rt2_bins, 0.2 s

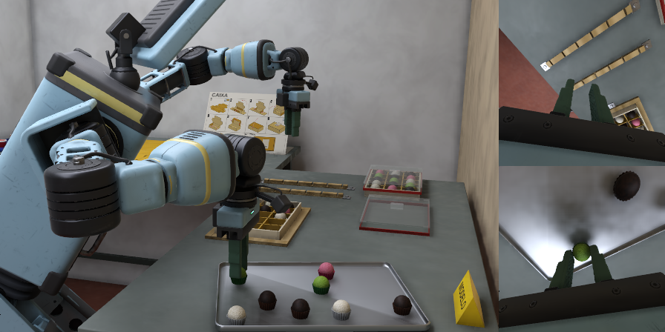R 349 -393 39, 0 0 -100, -41 -91 0, 27. L 590 304 172, 0 0 -100, 35 -94 0, 25. Base. Camera 221 -1430 458, 14 97 -22, 99 -14 1

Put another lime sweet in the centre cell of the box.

0 130 135 144 128 128 128 196 128 128 128 128 128 128 196 128 128 128
